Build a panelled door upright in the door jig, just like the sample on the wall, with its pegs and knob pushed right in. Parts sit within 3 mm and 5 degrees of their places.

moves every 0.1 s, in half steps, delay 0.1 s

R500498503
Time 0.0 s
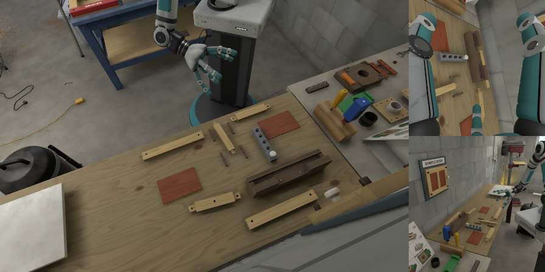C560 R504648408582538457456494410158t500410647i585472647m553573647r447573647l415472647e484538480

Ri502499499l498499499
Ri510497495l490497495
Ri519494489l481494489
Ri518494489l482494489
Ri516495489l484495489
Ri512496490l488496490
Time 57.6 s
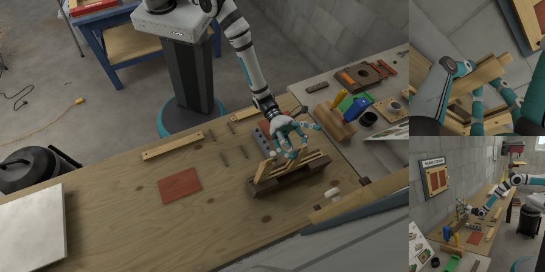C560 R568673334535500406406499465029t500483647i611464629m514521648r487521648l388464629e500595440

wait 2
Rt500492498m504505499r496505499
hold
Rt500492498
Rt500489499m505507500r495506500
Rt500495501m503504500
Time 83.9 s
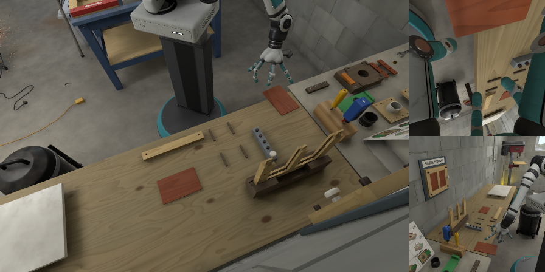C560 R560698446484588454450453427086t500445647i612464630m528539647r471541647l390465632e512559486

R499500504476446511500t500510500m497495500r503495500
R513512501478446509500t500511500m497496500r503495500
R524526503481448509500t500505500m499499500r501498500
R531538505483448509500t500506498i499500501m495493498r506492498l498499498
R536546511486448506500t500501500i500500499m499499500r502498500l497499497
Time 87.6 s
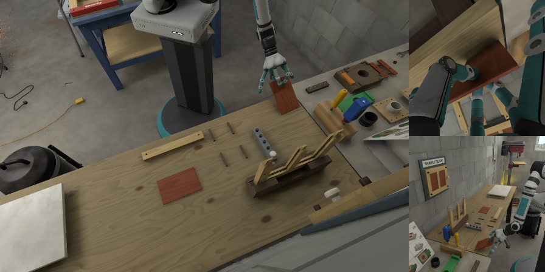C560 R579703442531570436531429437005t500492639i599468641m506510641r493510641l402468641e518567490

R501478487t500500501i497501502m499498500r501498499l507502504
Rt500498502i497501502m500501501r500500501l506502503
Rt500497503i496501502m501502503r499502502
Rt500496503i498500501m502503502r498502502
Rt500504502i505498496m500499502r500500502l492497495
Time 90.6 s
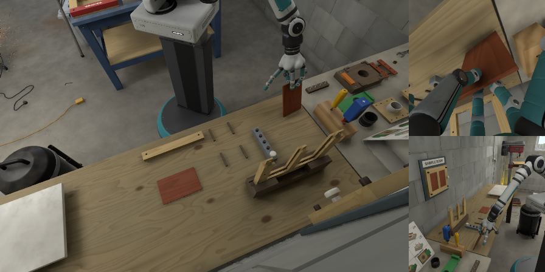C560 R585690427514593466540463416008t500498646i611464629m508514648r492516648l389464630e509559476

R517486467527500512500
R518484463529500513500
R518486463530500512500
R514480467529498510500
R506450473520498508500
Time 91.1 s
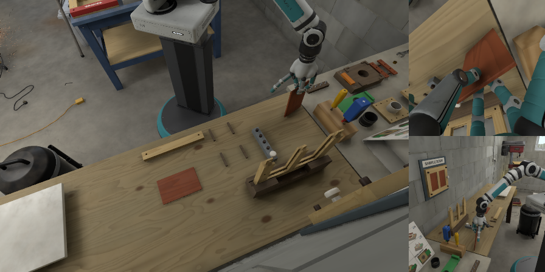C560 R590687418503600491543491410008t500498646i611464629m509513648r492516648l389464630e510569466

R496416480512500505500
R478394485506500503500
R460390484503500500500
R448392485
R446394488500502500500
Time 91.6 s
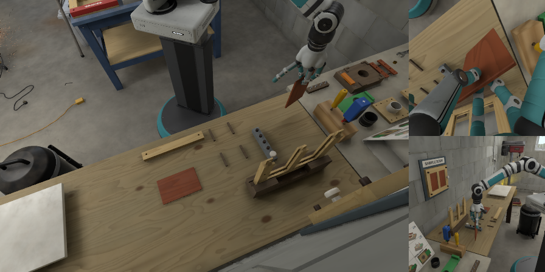C560 R585663412501600500543500410008t500498646i611464629m509513648r492516648l389464630e505563463

R442396489
R439398490500502503500
R436398490
R434398488500504500500
R433400490
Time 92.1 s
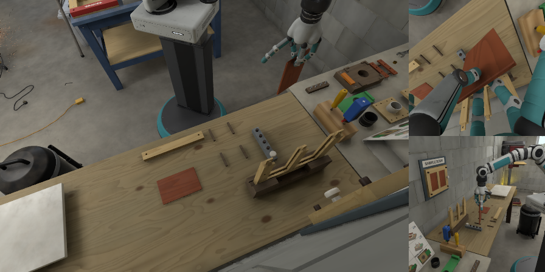C560 R571637409500600500542500409008t500498646i611464629m509513648r492516648l389464630e490544467

R435406491500502503500
R447426495500502503500
R465448497
R482474499
hold
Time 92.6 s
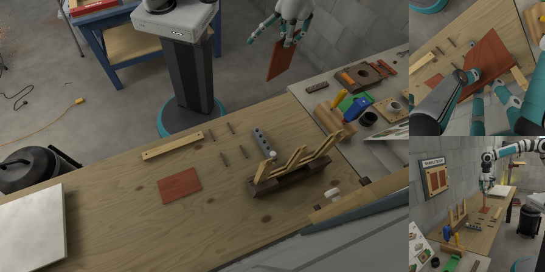C560 R555614407500600500540500408008t500498646i611464629m510513648r492516648l389464630e478533472

hold
R496498502500502500500
R496498502
B501503500
B504512500
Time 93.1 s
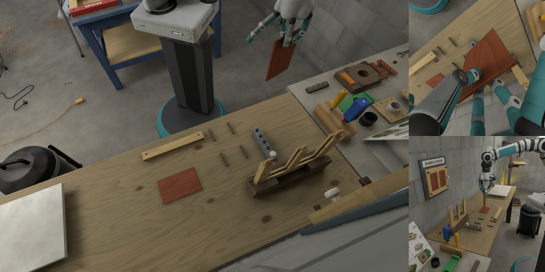C560 R555614407500600500539500408008t500498646i611464629m510513648r492516648l389464630e477533472

B509524500
B514537500
B517546500
B520553499
B521556499
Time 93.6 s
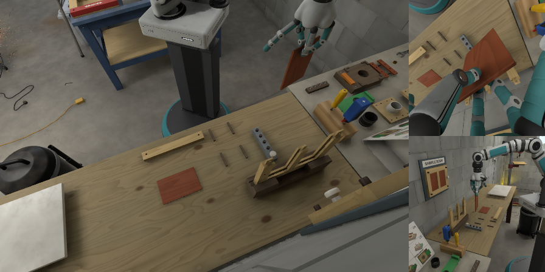C560 R569615393500600500539500408008t500498646i611464629m510513648r492516648l389464630e490533460

B521556500
B519552500
B517547500
B514538500
B510527500
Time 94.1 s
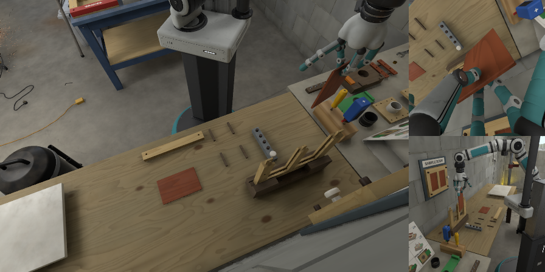C560 R591615371500600500539500408008t500498646i611464629m510513648r492516648l389464630e511533438

B505514499
hold
R496494507
hold
hold
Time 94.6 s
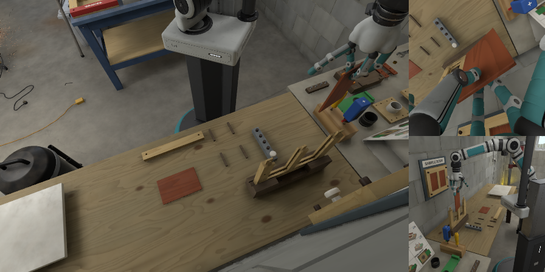C560 R594614368500600500539500408008t500498646i611464629m510513648r492516648l389464630e516532433

hold
hold
hold
hold
R488494478
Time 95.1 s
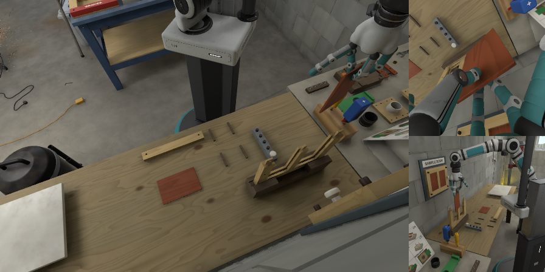C560 R594614368500600500539500408008t500498646i611464629m510513648r492516648l389464630e517533433

R477490451500502500500
R465488429500504500500
R454486417
R447490413500504500500
R452494417
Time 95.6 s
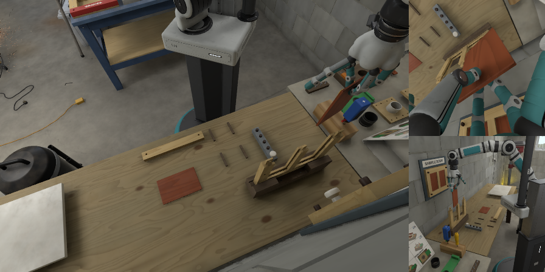C560 R586612351500600500537500407008t500498646i611464629m510513648r492516648l389464630e516536426

R476506437497502500500
R500516462
R506512484
hold
hold
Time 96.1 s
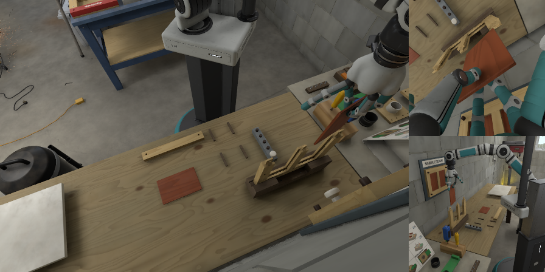C560 R583615338500600500536500407008t500498646i611464629m510513648r492516648l389464630e518542417

hold
hold
hold
R499498504
R499496507
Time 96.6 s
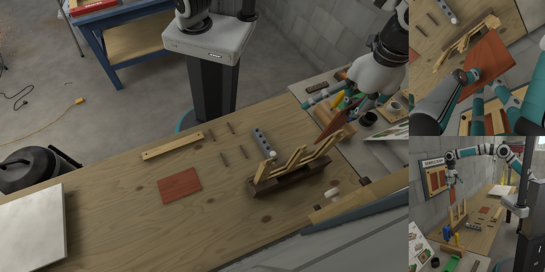C560 R583614338500600499536499407008t500498646i611464629m510513648r492516648l389464630e518542417

hold
hold
hold
R496502504500514500500
R492504506499524501500
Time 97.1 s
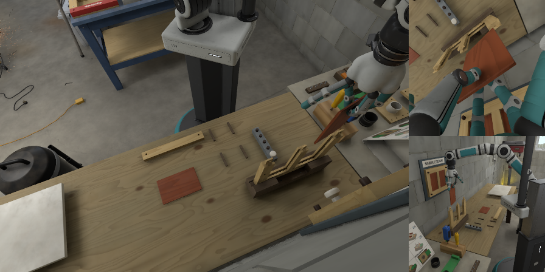C560 R583614338500600499534499406008t500498646i611464629m510513648r492516648l389464630e517542418

R489502506499524501500
R493500504499518501500
R496500504
hold
hold
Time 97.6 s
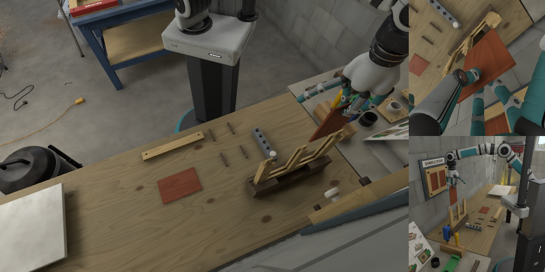C560 R581616339498600499519499402008t500498646i611464629m510513648r492516648l389464630e517541418

hold
hold
R497508500
R499518499500502500500
R499522499
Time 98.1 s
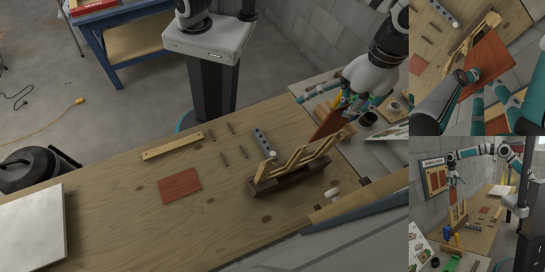C560 R581617339498600499519499402008t500498646i611464629m510513648r492516648l389464630e517541418

R499522501
R497518503499500499500
R497510503
R497504503
hold
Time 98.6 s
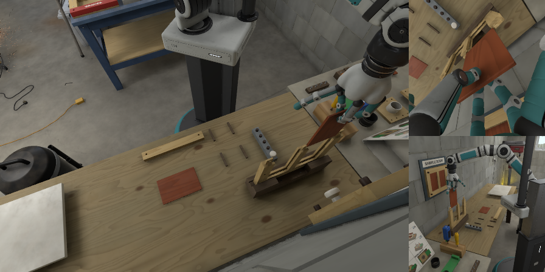C560 R581622338499600499518499402008t500498646i611464629m510513648r492516648l389464630e517542418

hold
R499496504
hold
R499500504500498500500
R499502504
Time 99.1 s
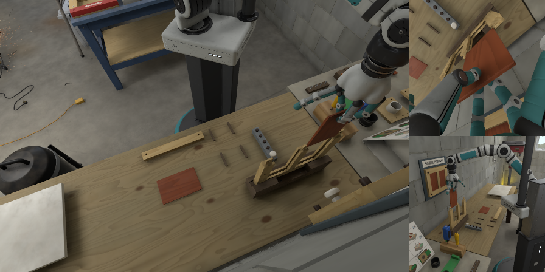C560 R581623338499600498518499402008t500498646i611464629m510513648r492516648l389464630e517542418

R499502504
R499500504
R499502504
R499504504
R497506503
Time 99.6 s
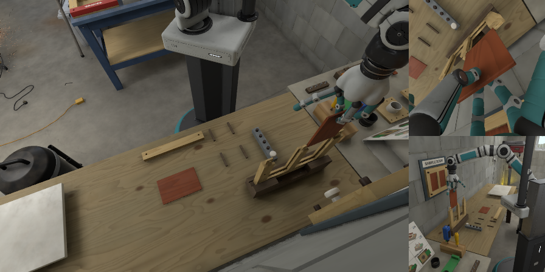C560 R581624339499600499519499402008t500498646i611464629m510513648r492516648l389464630e518542418

R497508503
R497510503
R497510503
hold
hold
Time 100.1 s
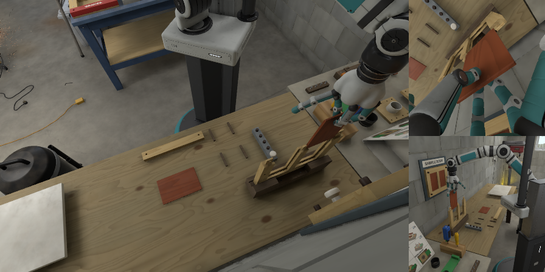C560 R581627339499600499519499402008t500498646i611464629m510513648r492516648l389464630e518543417

R500496503
hold
R499500504
R497510503
R499520504
R500534503
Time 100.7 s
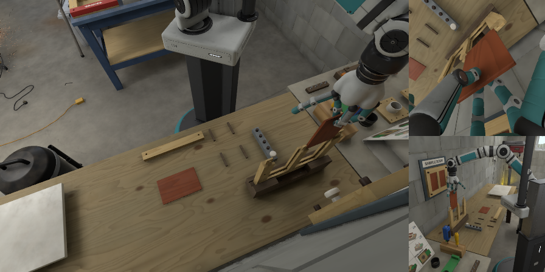C560 R581628339499600499519499402008t500498646i611464629m510513648r492516648l389464630e518543417

R500544503499500501500
R499554504
R502558504
R502562504
R499566504499500501500
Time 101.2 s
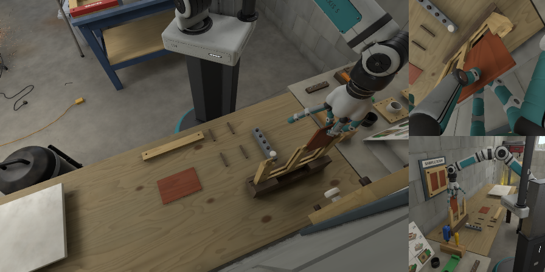C560 R582642339498600498519499402008t500498646i611464629m510513648r492516648l389464630e520546415

R499564504
R499562504
R497552503
R499542501
R499532501
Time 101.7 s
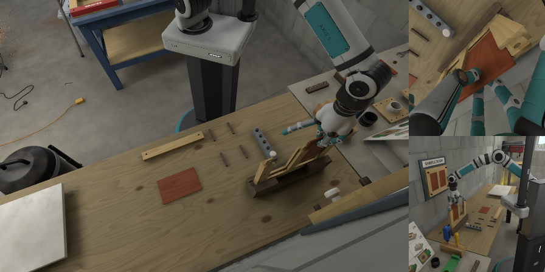C560 R582659339497600498519499402008t500498646i611464629m510513648r492516648l389464630e524552411

R499524501
R497516503
R499510504
R499504504
hold
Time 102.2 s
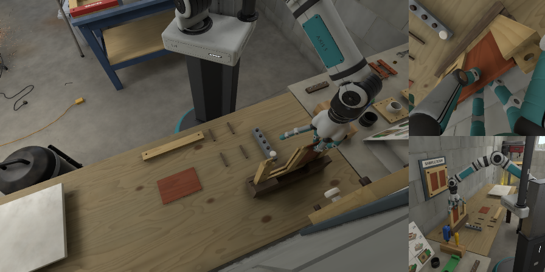C560 R582666339497600498519498402008t500498646i611464629m510513648r492516648l389464630e525555410

hold
hold
Rt500493501m504505500r496505500
Rt500492501
Rt500491501m504505500r496505500
R499498501m503505500r496506501
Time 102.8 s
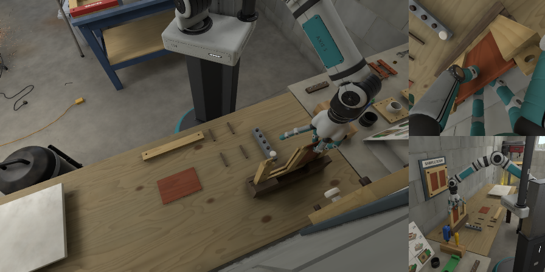C560 R582667339497600498519498402017t500492647i611464629m512516648r489519648l389464630e525555410

R499498501t500498500m503505500r497502500
Rm502504499r497500499
hold
hold
hold
Rr499500500
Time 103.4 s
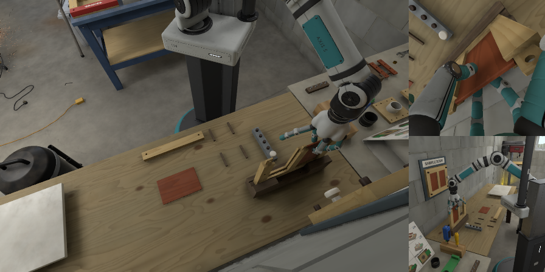C560 R582667339497600498519498402026t500488647i611464629m515521647r485521647l389464630e525555410

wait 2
R499486501
R499472501
R499460504
R499456504
R497456503
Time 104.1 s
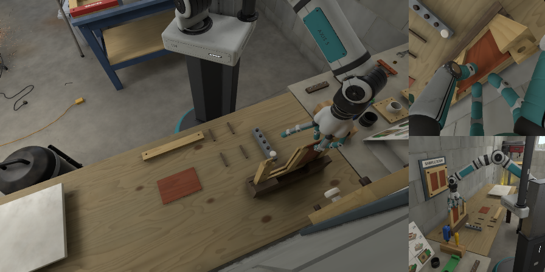C560 R582661339497600498519498402027t500488647i611464629m515521647r485521647l389464630e524553411

R499462501
R499476501
R500490503
hold
hold
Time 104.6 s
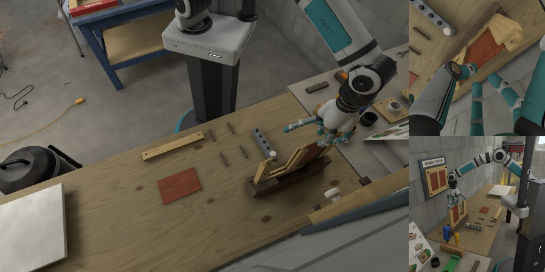C560 R582654339497600498519498402027t500488647i611464629m515521647r485521647l389464630e523550412

R485492502497496497500t500492500i499501502m496495500r504495500l500500501
R470486503493494493500t500488500m498497500r502498500
R458478507488492492500t500486499i500500501m500501499r499501499l499500500
R449476510487490491500t500487499i502499499m504506499r496506499
R445476515486490492500t500488500m506509500r494508500
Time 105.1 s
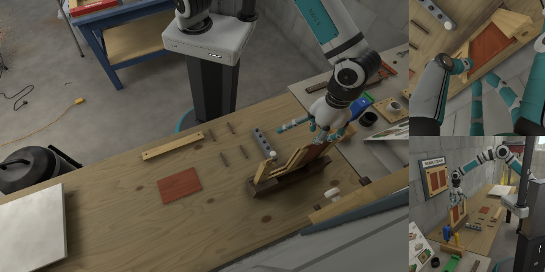C560 R575651340502600491524491403032t500476647i611464630m514519646r486520647l388464630e518544416

R445480518486490492500t500489500m507510500r493509500
R444480522486488492500t500489500m507510500r493510500
R441482525484488494500t500489500m507510500r493510500
R437484526483488495500t500488500m508510500r493510500
R436490528483488495500t500488500m508510500r493510500
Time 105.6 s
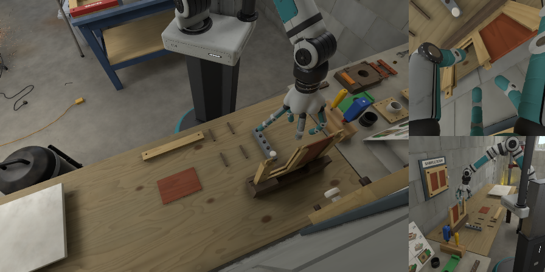C560 R560646344512597478533475409065t500459647i611464630m524533646r476533647l387464629e505530427

R430496528483490495500t500488500m507510500r492510500
R422502528483490498500t500489500m507510500r492510500
R416510526483488501500t500489500m507510500r492510500
R414518522485490502500t500489500m507510500r493510500
R413524515487496502500t500488500m507510500r493510500
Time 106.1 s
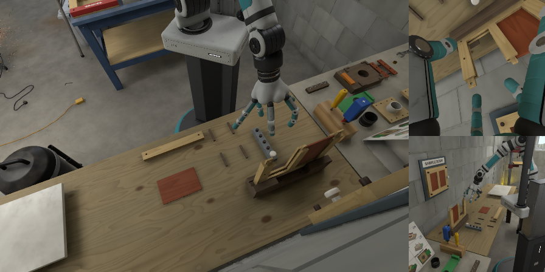C560 R539647351518592464542460419101t500441647i611464630m534547647r466547647l387464629e493522440

R413528509490500502500t500491500m506508500r494508500
R414532505493506502500t500494500
R415536500494512503500
R416538496497514503500
R416538493500516503500
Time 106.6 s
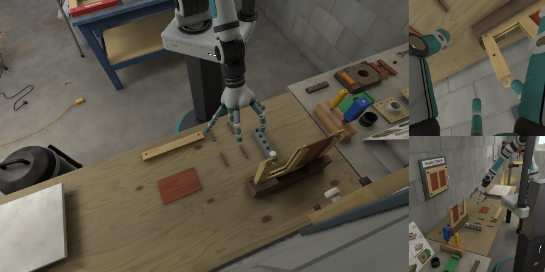C560 R519655352515589457540454421123t500431647i611464630m541556647r459556647l387464629e487521441

R416540488502516504500
R417542483503516503500
R419542479506516503500
R421544473509514503500
R425546469511512502500
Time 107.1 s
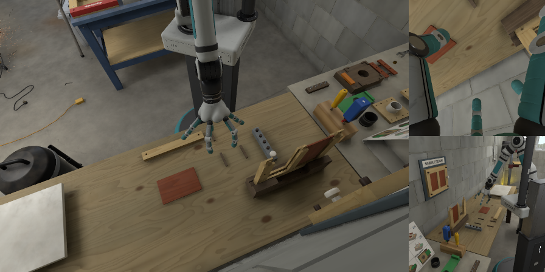C560 R497667348507590457529457414123t500430647i611464630m541556647r459556647l387464629e484525430

R428548463513512504500
R432552461516510504500
R438554458516506504500
R445554457519500504500
R449554458520496505500
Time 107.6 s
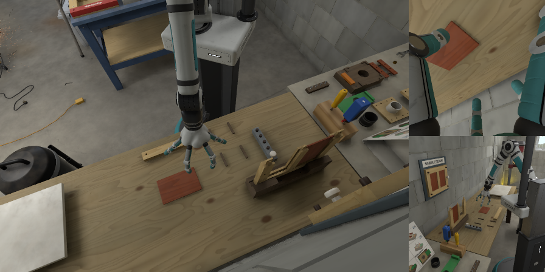C560 R477683336500596472522472406123t500430647i611464630m541556647r459556647l387464629e479536411

R452556461519492504500
R451558465520490502500
R451560471520488502500
R451562476518488501500
R454564482516490501500
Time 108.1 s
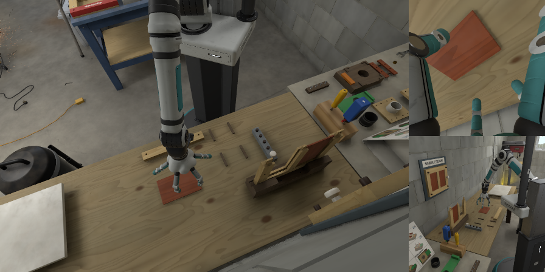C560 R465699327499599489530490405123t500430647i611464630m541556647r459556647l387464629e471554394

R461566489514492499500
R477556495508494500500
R492542500
R500520503
hold
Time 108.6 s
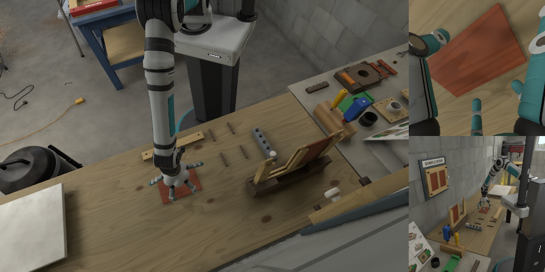C560 R457716324500600501536501407123t500430647i611464630m541556647r459556647l387464629e466571385

R500498503
hold
Rt500498500i505499495m501501500r499502500l496498495
Ri499501501
Ri488504510l496498495
Ri488504510m501501500l495499495
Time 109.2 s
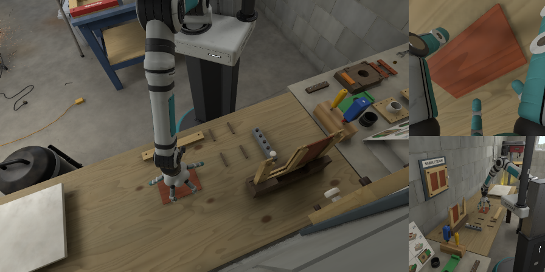C560 R457716324500600500536500407126t500429647i611464631m541557647r458557647l387463629e466571384

Ri491503507l495499495
Ri496501503
hold
hold
hold
hold
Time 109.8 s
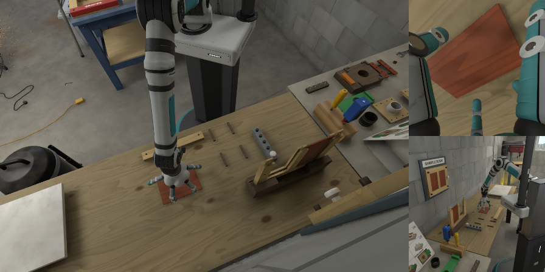C560 R457716324500600500536500407127t500428647i599468640m542558647r458558647l382462624e466571384

R500498500
R500498497i499500500
hold
R500500500i498501501
R499506501i495502503
R500512503i493502504
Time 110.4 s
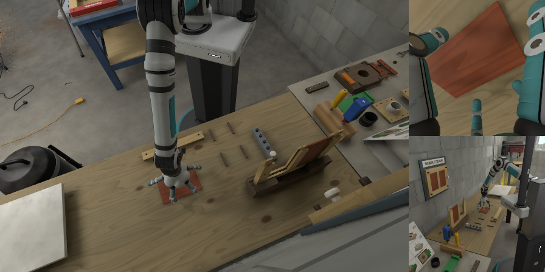C560 R457716323500600500536500407127t500428647i598468641m542558647r458558647l382462624e466572384

R500516503i494502503
R499518501i496501502
R497518503i497501501
R497512503i497501501
R492506503i497501501
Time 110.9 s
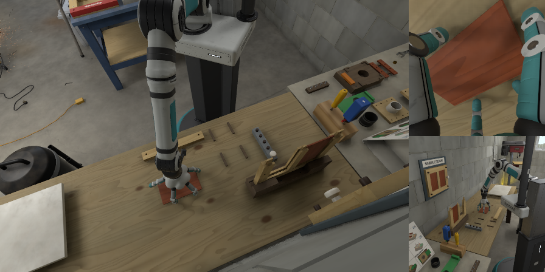C560 R457721323500600500536500407127t500428647i590471645m542558647r458558647l382462624e466576383

R480502506i496501501
R462500508i496501501
R447498508500502500500i496501501
R441498508500508500500i495502501
R439498509500518500500i495502501
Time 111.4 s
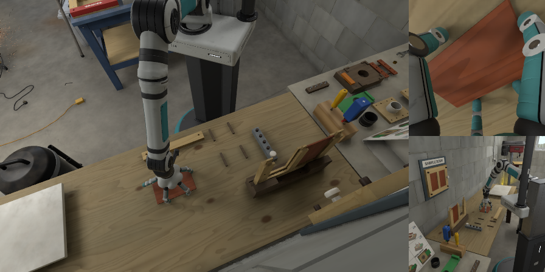C560 R448722324500600500535500406127t500428647i586472646m542558647r458558647l382462624e462577383

R439498509500528500500i494503502
R439498506500536500500i493503502r501498500
R439498504499540501500
R441500505499540501500i495502502r502497500
R441500508500540500500i498500502
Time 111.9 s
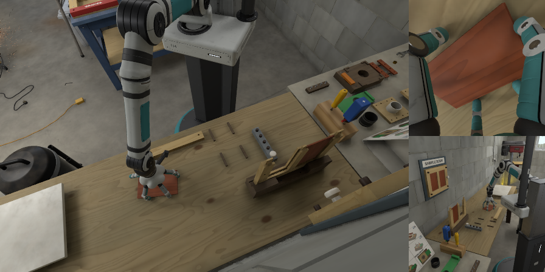C560 R432722325500600500505500400127t500428647i581474647m542558647r458558647l382462624e452578385

R441500508500540500500i498500502
R439498506499538501500i499500502r500498500
R439498506500538503500i499501501r499499500
R439500509501538501500r499501500
R441500513500538500500i500502499
